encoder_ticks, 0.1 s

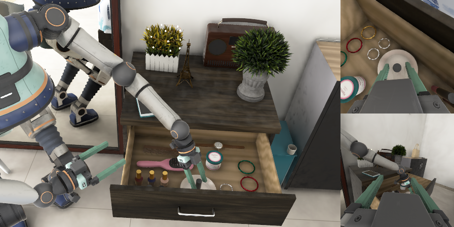R joints 71 12 -111 68 -144 -40 -143, 459 159 761, 2 100 1, 100 -2 0, 80. L joints 43 33 -45 37 58 -37 -5, 613 424 524, 52 2 -85, 4 -100 0, 46. Torso joints 182. Camera 1044 -212 1572, -51 53 -68, 69 72 5
2851,2187,780,2824,413,1596,421,80,2542,2422,1541,2465,2704,1621,1993,46,182

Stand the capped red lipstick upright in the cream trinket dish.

2851,2187,780,2824,413,1596,421,80,2511,2476,1539,2580,2672,1587,2070,46,182
